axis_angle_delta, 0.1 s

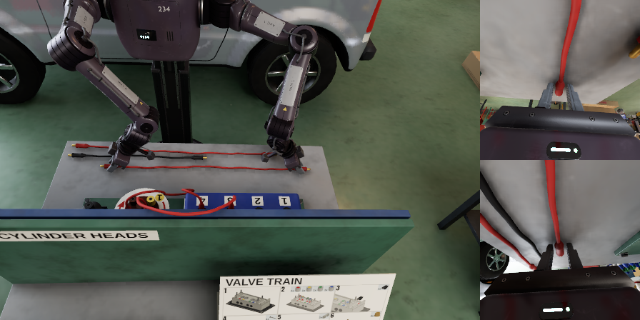R 420 -173 16, 1 -57 -82, 100 2 0, 26. L 415 546 16, -1 58 -82, -100 -1 0, 26. Base. Camera 1160 192 1001, -62 9 -78, 4 100 8

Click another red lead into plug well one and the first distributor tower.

right position: 0.0 0.0 -0.1; rotation: 0.15 0.95 0.26 0.1; gripper: 0.0
left position: 0.1 0.0 -0.2; rotation: -0.73 0.68 -0.01 0.1; gripper: 0.0
base: 0.0 0.0 0.0
